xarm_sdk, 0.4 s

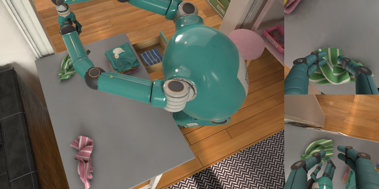R 685 -120 842, -1 -2 -100, -66 -76 2, 30, tips 0 -24 145, 12 23 147, -12 23 146. L 629 -15 739, 0 -2 -100, 17 99 -2, 28, tips 0 23 145, 12 -22 146, -12 -22 147. Base. Camera 164 685 1740, 8 -49 -87, -98 -19 2
right.set_servo_cartesian([685.3, -120.3, 842.0, 178.6, -0.5, -40.9])
right.set_gripper_position(200)
right.move_thumb(0.0, -24.0, 145.2)
right.move_index(11.5, 22.6, 146.5)
right.move_middle(-11.5, 23.1, 146.3)
left.set_servo_cartesian([629.4, -14.9, 739.2, -178.8, 0.1, 170.2])
left.set_gripper_position(188)
left.move_thumb(0.0, 23.1, 145.3)
left.move_index(11.5, -21.8, 146.5)
left.move_middle(-11.5, -21.8, 146.7)
base.move(0.0, 0.0, 0.0)

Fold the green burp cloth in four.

right.set_gripper_position(198)
right.move_thumb(0.0, -24.1, 145.2)
right.move_index(11.5, 22.7, 146.4)
right.move_middle(-11.5, 23.2, 146.3)
left.set_servo_cartesian([629.0, -14.1, 728.7, -178.7, 0.1, 170.1])
left.set_gripper_position(189)
left.move_thumb(0.0, 23.2, 145.2)
left.move_index(11.5, -22.4, 146.4)
left.move_middle(-11.5, -22.4, 146.7)
